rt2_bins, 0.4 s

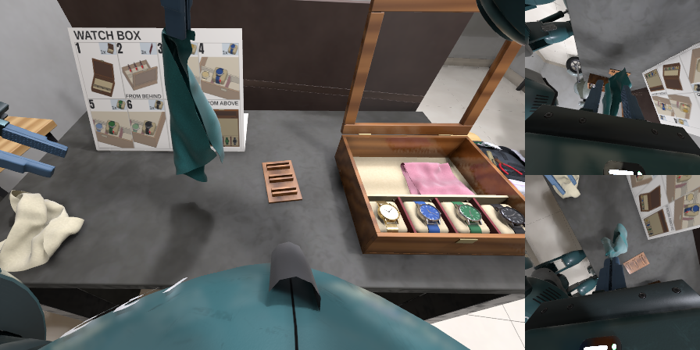R 392 132 357, 3 23 -97, 99 -12 0, 2. L 321 363 188, 16 -75 -64, 98 21 1, 34. Base. Head 6 49. Camera 107 8 434, 66 7 -75, 10 -100 0

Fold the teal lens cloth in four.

0 128 128 128 128 128 128 252 128 128 128 128 128 128 177 128 128 128 128 128
